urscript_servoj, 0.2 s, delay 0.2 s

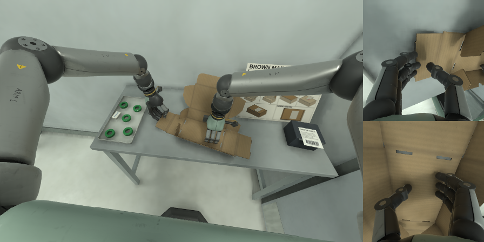R joints 101 19 -122 93 -59 9 -12, 536 -94 20, 0 2 -100, -100 6 0, 50, tips 0 -34 145, 23 33 146, 0 34 146, -23 33 146. L joints 101 28 -127 75 -51 31 -142, 616 176 40, -7 -28 -96, -24 -93 29, 11, tips 0 15 145, 23 -21 149, 0 -14 147, -23 -21 149. Torso joints 698. Base. Camera 129 12 618, 62 7 -78, 12 -99 0
servoj([1.7670, 0.3239, -2.1356, 1.6311, -1.0354, 0.1639, -0.2155]) # right
rq_move(153) # right
set_thumb([0.000, -0.034, 0.145]) # right
set_index([0.023, 0.033, 0.146]) # right
set_middle([0.000, 0.034, 0.146]) # right
set_ring([-0.023, 0.033, 0.146]) # right
servoj([1.7655, 0.4806, -2.2112, 1.3091, -0.8879, 0.5361, -2.4717]) # left
rq_move(232) # left
set_thumb([0.000, 0.015, 0.145]) # left
set_index([0.023, -0.021, 0.149]) # left
set_middle([0.000, -0.014, 0.147]) # left
set_ring([-0.023, -0.021, 0.149]) # left
set_torso([0.698])
set_base([0.000, 0.000, 0.0000])

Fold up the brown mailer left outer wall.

servoj([1.7388, 0.3427, -2.1431, 1.6500, -0.9961, 0.1207, -0.2093]) # right
rq_move(155) # right
set_thumb([0.000, -0.036, 0.145]) # right
set_index([0.023, 0.060, 0.147]) # right
set_middle([0.000, 0.031, 0.147]) # right
servoj([1.7927, 0.4624, -2.1793, 1.3434, -0.9105, 0.5470, -2.4300]) # left
rq_move(231) # left
set_thumb([0.000, 0.016, 0.145]) # left
set_index([0.023, -0.003, 0.143]) # left
set_middle([0.000, -0.013, 0.147]) # left
set_ring([-0.023, -0.003, 0.143]) # left
set_torso([0.696])
set_base([0.000, 0.000, -0.0004])
